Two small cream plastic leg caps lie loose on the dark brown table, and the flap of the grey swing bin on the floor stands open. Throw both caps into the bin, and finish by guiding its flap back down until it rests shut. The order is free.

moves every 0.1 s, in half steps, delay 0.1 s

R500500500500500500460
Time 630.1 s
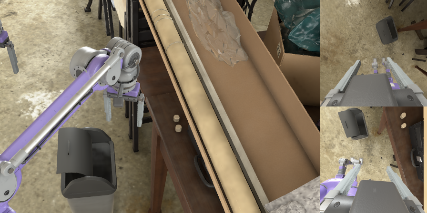C546 R488711437500600500598500482080e429661354 L386713490500600500598500482080e353674398

R503504506502504500460
R506510515506508499460
R513518528512516497463
R518526540517524496500
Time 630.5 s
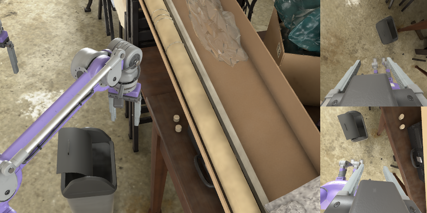C546 R490713440501600505597500476045e429661354 L386713490500600500598500482080e353674398

R525530549519528494500
R526532551521530492500
R525532549521530490500
R525530549519530490500
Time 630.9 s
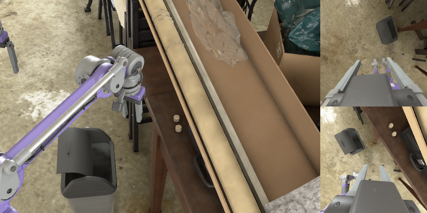C546 R494719449507598516591500458036e430661355 L386713490500600500598500482080e353674398

R525530549519530488500
R527532549519530488500
R527530549518530486500
R527530547516530486500
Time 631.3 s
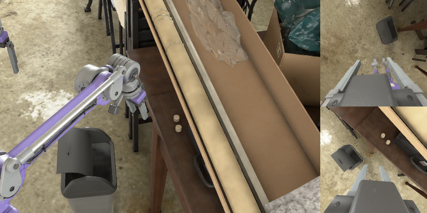C546 R500725460520594527579500439036e430661356 L386713490500600500598500482080e353674398

R527530547516530486500
R529530548516530484500
R529530546514530481500
R527530543514530481500
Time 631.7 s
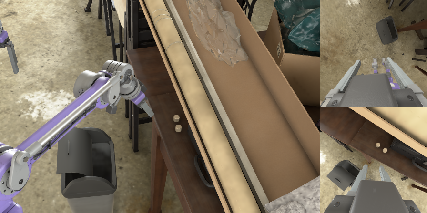C546 R506733471540587530562499421036e433663361 L386713490500600500598500482080e353674398

R529530544514530483500
R533532542512530483500
R540536539510530481500
R546540536508528481500
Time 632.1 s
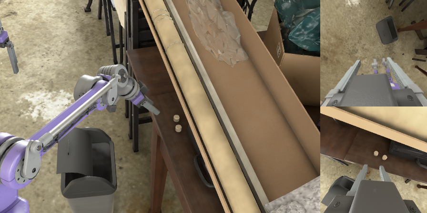C546 R513740480557578527543500410036e436667370 L386713490500600500598500482080e353674398

R545538525506524483500
R538532516505518489500
R525520507503510492500
R514510502500506496500
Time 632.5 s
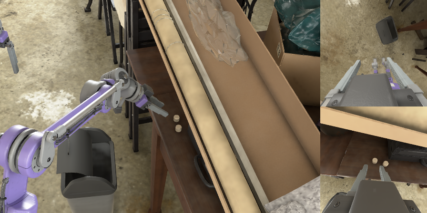C546 R521746484567571522531500405036e439671378 L386713490500600500598500482080e353674398

hold
hold
R500500500
R504506500
R512514501
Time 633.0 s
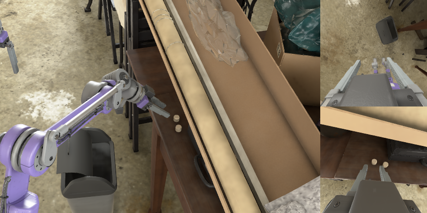C546 R522747484568571521529500404036e440673380 L386713490500600500598500482080e353674398

R522526504
R532534506
R534536506
R534532506
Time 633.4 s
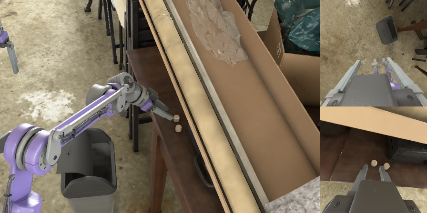C546 R527753485568571521529500404036e443676384 L386713490500600500598500482080e353674398

R527524507
R523518507
R518510504
R510504503
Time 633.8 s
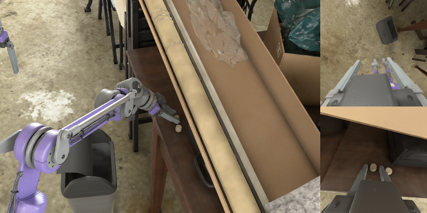C546 R532757486568571521529500404036e446678386 L386713490500600500598500482080e353674398

R504500502
hold
hold
R500500500500500500481
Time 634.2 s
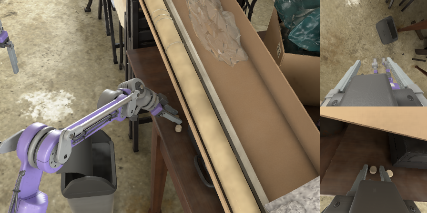C546 R534758487568571521529500404036e446679387 L386713490500600500598500482080e353674398

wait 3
R500500500500500500494
R500500500500500500494
hold
hold
R492490497
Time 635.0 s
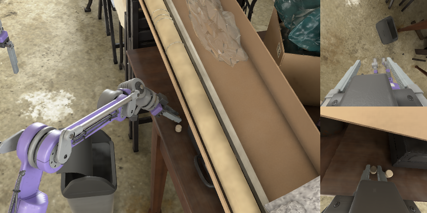C546 R534758487568571521529500404021e446679387 L386713490500600500598500482080e353674398

R479478494
R453474485500500502500
R428476478500502504500
R409484471497502508500
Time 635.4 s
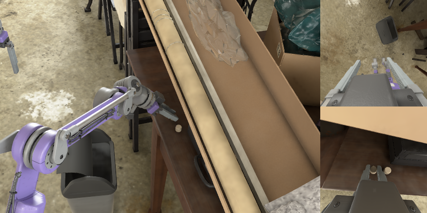C546 R529754485567571521529500404021e444676384 L386713490500600500598500482080e353674398

R399496470497502510500
R396512474497504510500
R397528482497504510500
R406548497497504512500
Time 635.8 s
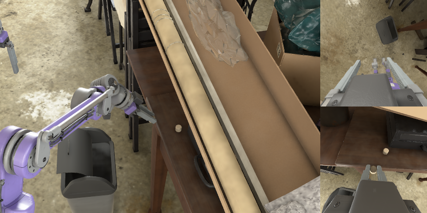C546 R508753479564575518528500404021e436670376 L386713490500600500598500482080e353674398

R416564513496504514500
R431578526497504512500
R442586534497504512500
R447590538497504512500
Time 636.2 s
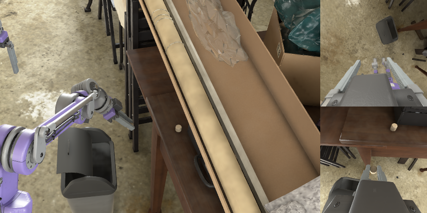C546 R490766481558580515525500403021e434672380 L386713490500600500598500482080e353674398

R449592538497504512500
R449592538499504512500
R452590537499504512500
R450588536497504512500
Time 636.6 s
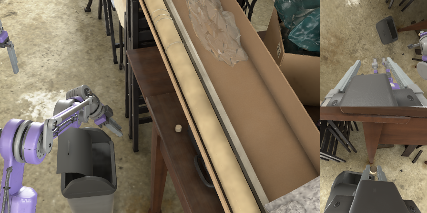C546 R478788490551585511521500402021e434685397 L386713490500600500598500482080e353674398

R451588539497504512500
R449590538499504512500
R452590537499504510500
R454594535499502510500
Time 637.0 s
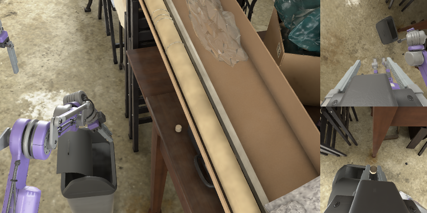C546 R467807498544589508518500402021e432699408 L386713490500600500598500482080e353674398

R460596532499502510500
R469600525499504510500
R478602520499504510500
R486602513499502508500
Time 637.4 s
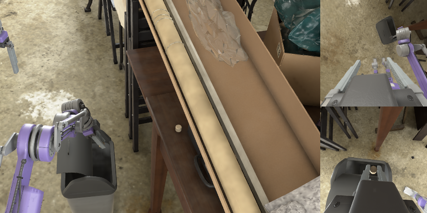C546 R460825503539592506516500401021e431712415 L386713490500600500598500482080e353674398

R495598506499500506500
R500578502499500506500
R502552500500502504500
R502528500
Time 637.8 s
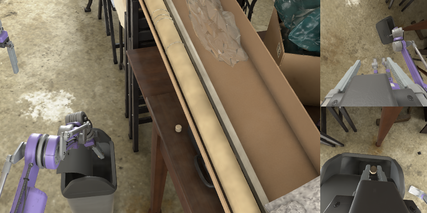C546 R459845505535594505515500401021e432728420 L386713490500600500598500482080e353674398

R500514500
hold
hold
hold
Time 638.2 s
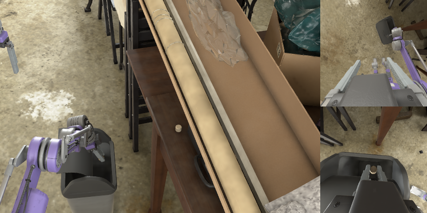C546 R459849505534594505515500401021e432731420 L386713490500600500598500482080e353674398

R500498500500500500515
hold
hold
hold
R500492500
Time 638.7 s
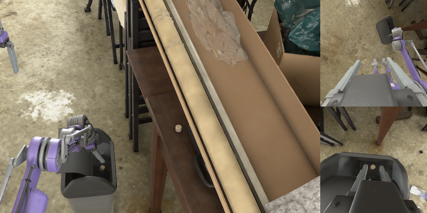C546 R459849505534594505515500401036e432731420 L386713490500600500598500482080e353674398

R500478500
R500454498500498498500
R498424498500498496500
R503404494501498494500
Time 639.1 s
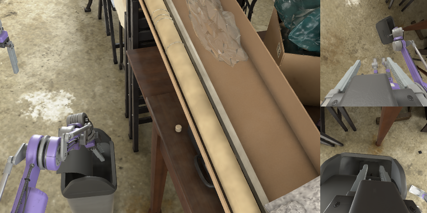C546 R459844505535594505515500401036e432727420 L386713490500600500598500482080e353674398

R510394487501498492500
R521394478501498492500
R530396469501498492500
R541402462501496490500
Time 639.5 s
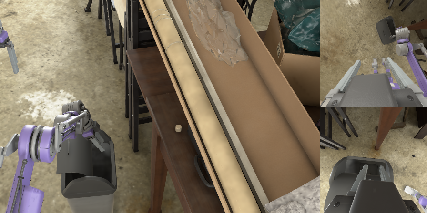C546 R461823503539592506517500401036e431709414 L386713490500600500598500482080e353674398

R545408457503496490500
R548410453503496490500
R550410451501496490500
R552410452501496490500
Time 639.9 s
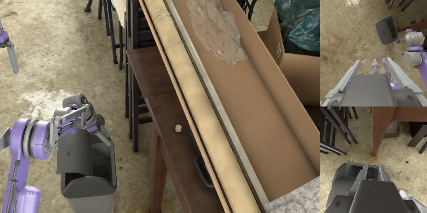C546 R471800492545589510520501402036e434688399 L386713490500600500598500482080e353674398

R550412453501498490500
R550412453501498488500
R550412453501496488500
R550410451503496490500
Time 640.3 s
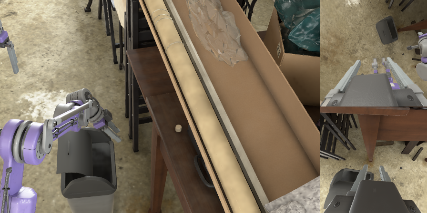C546 R482781482552585511522500402036e434675386 L386713490500600500598500482080e353674398

R550410451503498490500
R550412453503498490500
R551412456501496488500
R563418461501496488500
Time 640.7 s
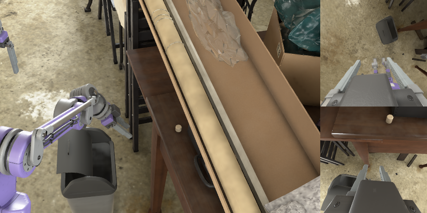C546 R492762472557581515524500403036e433667371 L386713490500600500598500482080e353674398

R578428473504496486500
R592446488504496486500
R600468505504494486500
R591488516504496486500
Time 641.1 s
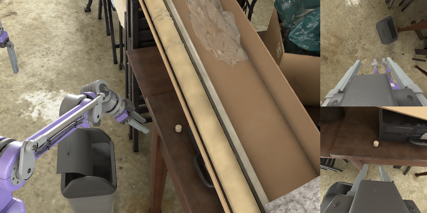C546 R510748467563575518528500404036e434665367 L386713490500600500598500482080e353674398

R568498518503498490500
R543502513503498494500
R521502506500498496500
R508500503
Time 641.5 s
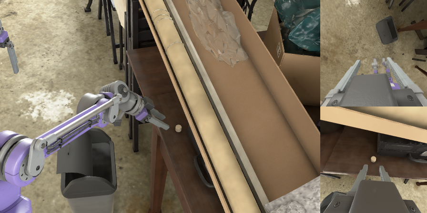C546 R523747471567571521530500404036e437667371 L386713490500600500598500482080e353674398

hold
hold
hold
R506506503
R512514503
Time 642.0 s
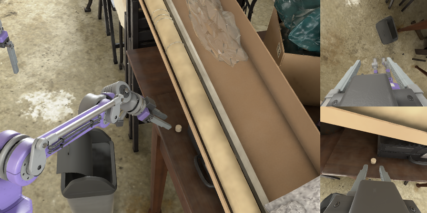C546 R523748471568571521530500405036e437667371 L386713490500600500598500482080e353674398

R521524506
R531532510
R533532512
R531530512
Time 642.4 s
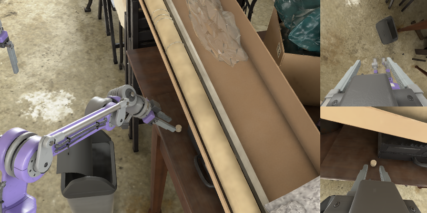C546 R529754473568571521530500405036e441670376 L386713490500600500598500482080e353674398

R527524509
R525516507
R517510506
R510504503
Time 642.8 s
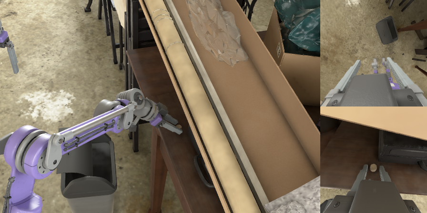C546 R534757474568571521530500405036e443673379 L386713490500600500598500482080e353674398

hold
R500500500
R500500500500500500481
hold
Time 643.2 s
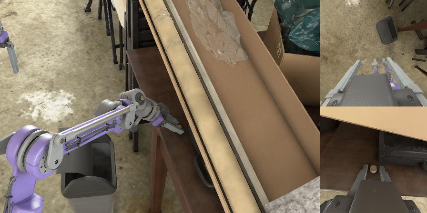C546 R535758475568571521530500405030e444673379 L386713490500600500598500482080e353674398

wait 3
R500500500500500500494
hold
hold
R490490497
R479478494
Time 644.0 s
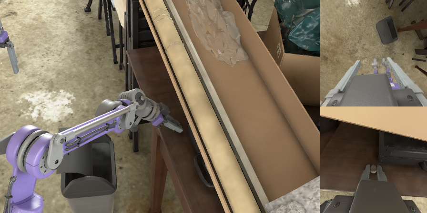C546 R535758475568571521530500405021e444673379 L386713490500600500598500482080e353674398

R451472484500502502500
R424476477499502506500
R405488471497502508500
R397500472497504510500
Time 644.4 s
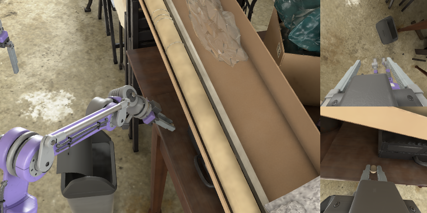C546 R523752471566572520529500404021e437668371 L386713490500600500598500482080e353674398

R393518482497504510500
R396536494497504512500
R410556512496504514500
R424570530496504514500
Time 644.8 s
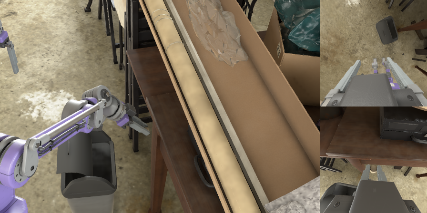C546 R500757468561577517526500404021e433666369 L386713490500600500598500482080e353674398

R437582543497504512500
R444586548497504510500
R448586548497504512500
R448586548497504512500
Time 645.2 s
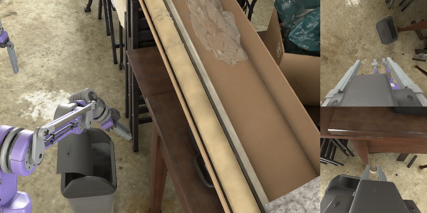C546 R487775477556582513523500403021e434674383 L386713490500600500598500482080e353674398

R448586550499504512500
R448588550499502510500
R448586548499502510500
R448586548499504512500
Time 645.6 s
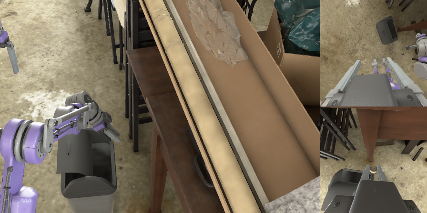C546 R476793487549586510521500402021e434686397 L386713490500600500598500482080e353674398

R448586548499504512500
R448586548497504510500
R452588547499504510500
R457592543499502510500
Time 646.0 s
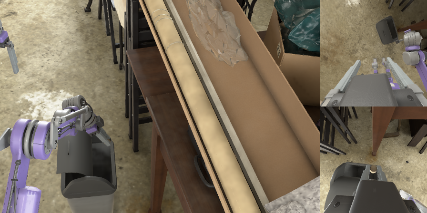C546 R466809496544590508518500402021e432697407 L386713490500600500598500482080e353674398

R466598534499502510500
R475604527499502510500
R486606517499502508500
R493600509499502506500
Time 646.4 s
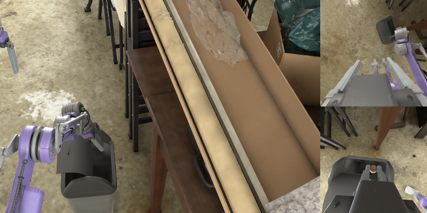C546 R458833504537593506516500401021e431720418 L386713490500600500598500482080e353674398

R500580504499502506500
R502556500
R502530498
R500514500
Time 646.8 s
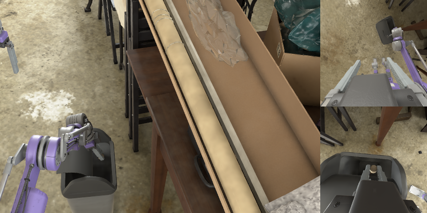C546 R458849505534594505515500401021e432731420 L386713490500600500598500482080e353674398

hold
hold
hold
R500500500500500500515
hold
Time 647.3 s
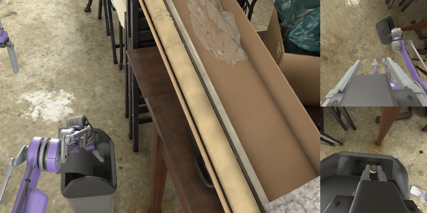C546 R458850505534594505515500401021e432731420 L386713490500600500598500482080e353674398

hold
hold
hold
hold
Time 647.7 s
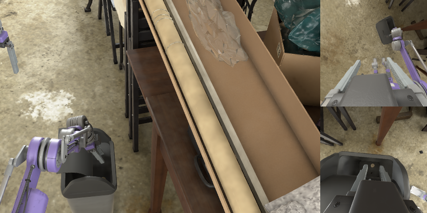C546 R458850505534594505515500401036e432731420 L386713490500600500598500482080e353674398

R500492500
R498478500500500502500
R494458499
R488432499500500504500
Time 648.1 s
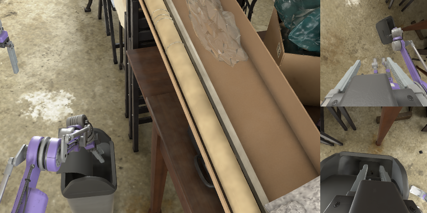C546 R458847505533594505515500401036e432727420 L386713490500600500598500482080e353674398

R470426503499500506500
R445438506499500510500
R420460509499500512500
R402480513498500514500
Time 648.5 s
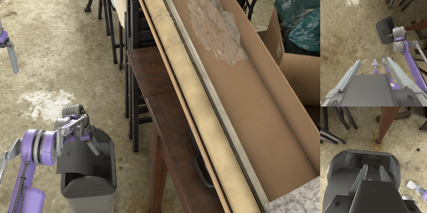C546 R452834506529596505515500401036e430719418 L386713490500600500598500482080e353674398

R398494514498500516500
R406502511496500514500
R428514510497500510500
R459532505499500506500
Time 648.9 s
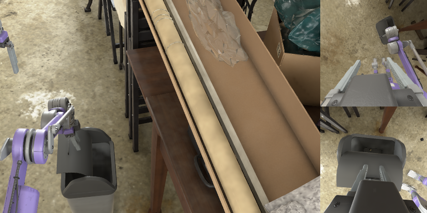C546 R429832508519598502515500401036e423720418 L386713490500600500598500482080e353674398

R480542502
R488538501502500496500
R486532498501500490500
R486530498501500488500
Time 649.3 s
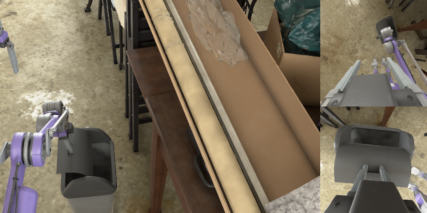C546 R424839509519598503515500401036e420727420 L386713490500600500598500482080e353674398

R486530498501500488500
R488532499502500486500
R490532499502500484500
R492532499504500484500
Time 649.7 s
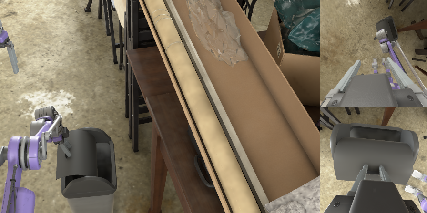C546 R422845508527596504515500401036e417731420 L386713490500600500598500482080e353674398

R496532500504500484500
R496532500502500484500
R500532500502500484500
R502530500502500486500
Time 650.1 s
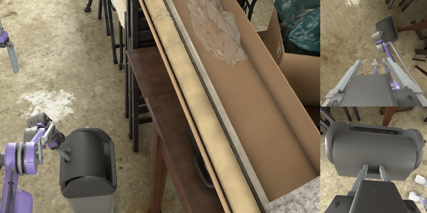C546 R421852508539592506515500401036e413739421 L386713490500600500598500482080e353674398

R504524500501500490500
R502514500501500494500
R502506500
R500502500500500498500
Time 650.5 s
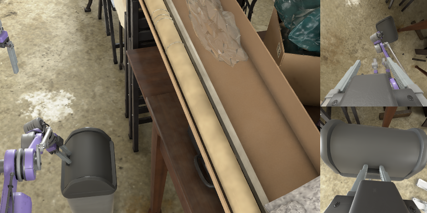C546 R421857508546589507515500401036e411746421 L386713490500600500598500482080e353674398

hold
hold
hold
R496486500
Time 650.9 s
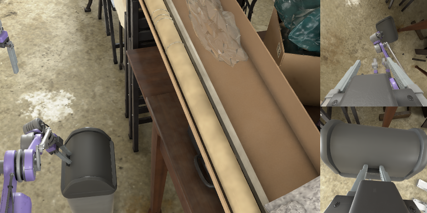C546 R421857508547588507515500401036e410747420 L386713490500600500598500482080e353674398

R492468499500500502500
R488438497499500506500
R486414496499500512540
R486400498498500516540
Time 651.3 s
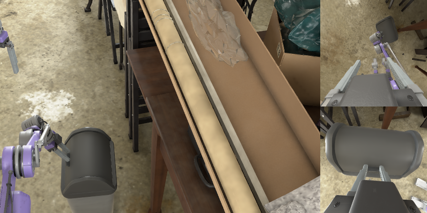C546 R419848508544590507515500401036e411734420 L386713490500600500598500482080e353674398

R488402499498500520540
R490420499496500518529
R494444499497500512500
R496468500499500506500
